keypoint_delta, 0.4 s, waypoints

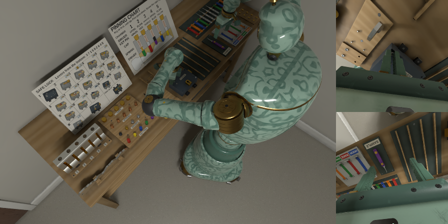R 338 902 960, 0 100 0, -75 0 -66, 83. L 61 1034 709, 0 100 -1, 19 1 98, 7. Base. Camera 1950, 4 89 45, 100 -4 0

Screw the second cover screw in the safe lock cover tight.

R500500500 L501500500513501483486501520 B500500500
